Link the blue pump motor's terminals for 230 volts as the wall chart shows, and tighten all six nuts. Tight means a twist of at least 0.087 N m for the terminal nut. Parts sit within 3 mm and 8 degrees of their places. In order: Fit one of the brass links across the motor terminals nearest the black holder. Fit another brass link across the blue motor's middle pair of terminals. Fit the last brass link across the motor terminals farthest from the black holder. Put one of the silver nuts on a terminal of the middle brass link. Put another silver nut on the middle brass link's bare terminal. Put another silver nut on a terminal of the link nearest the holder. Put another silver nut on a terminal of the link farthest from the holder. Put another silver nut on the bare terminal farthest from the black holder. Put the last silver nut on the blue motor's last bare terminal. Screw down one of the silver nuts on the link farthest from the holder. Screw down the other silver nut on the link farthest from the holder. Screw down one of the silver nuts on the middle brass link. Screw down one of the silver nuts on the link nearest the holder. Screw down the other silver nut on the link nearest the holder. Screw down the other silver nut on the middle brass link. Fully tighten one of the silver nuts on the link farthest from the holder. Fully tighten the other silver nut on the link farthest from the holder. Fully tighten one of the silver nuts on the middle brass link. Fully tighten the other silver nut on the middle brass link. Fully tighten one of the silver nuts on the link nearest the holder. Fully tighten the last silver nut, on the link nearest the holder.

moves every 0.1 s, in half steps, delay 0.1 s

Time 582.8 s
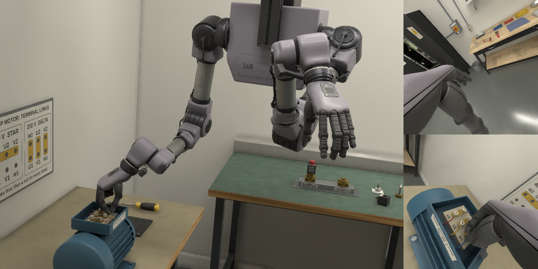C515 R438669628500600500402500478000t513539625i521554625m505554625r488541557l473538553e505611703 L568573512500600500477500597096t515512623i526395624m505394625r484394622l460398603e569585587

R494502504502518501500
R496502505502518501500t506527488r500501499l500501499
R496502505502518501500
R496502505502518501500
R496502505500518500500
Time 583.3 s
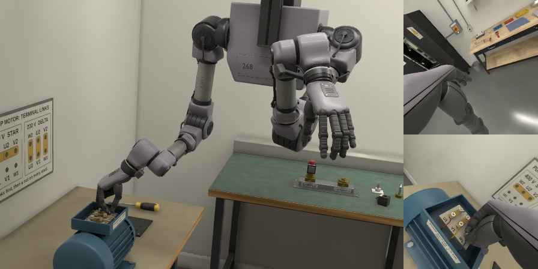C515 R438669628500600500400500494000t513539625i521554625m505554625r488543555l472540551e506612699 L568572512500600500477500597096t515512623i526395624m505394625r484394622l460398603e569585587

R496502505500518500500
R496502505502518501500
R496502505502518501500t507528488l500501500
R496502505500518500500
R498502506500518500500
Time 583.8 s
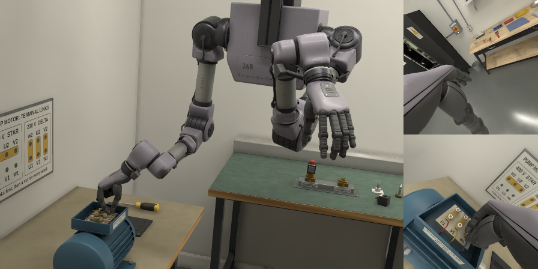C515 R438669628500600500401500510000t513539625i521554625m505554625r488543555l472540551e507612694 L568572512500600500477500597096t515512623i526395624m505394625r484394622l460398603e569585587

R498502506502518501500
R498502506502518501500
R498502506500518500500
R498502506500518500500
R498502506502518501500
